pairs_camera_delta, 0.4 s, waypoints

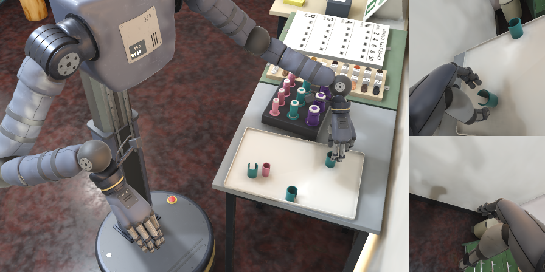R -148 220 1116, 3 69 72, 74 47 -48, 96, tips 15 -12 123, 21 106 124, 4 106 125, -13 107 122, -28 104 102. L 432 51 1554, 2 69 72, -6 -72 69, 48, tips 16 -15 125, 24 -77 126, 6 -78 125, -10 -40 66, -21 -39 60. Base. Camera 1234, -3 -69 -72

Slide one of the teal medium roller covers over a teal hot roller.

R: position x=+0 y=+0 z=+0 | L: position x=+1 y=+16 z=+16 rotation rx=+0.0 ry=+0.1 rz=-0.1 grip=-14 thumb thumb_x=-1 thumb_y=-6 thumb_z=+0 index index_x=+0 index_y=+9 index_z=+0 middle middle_x=+0 middle_y=+8 middle_z=+0 ring ring_x=+0 ring_y=+0 ring_z=-1 little little_x=+0 little_y=+0 little_z=+0 | base forward=+0 left=+0 turn_left=+0.0
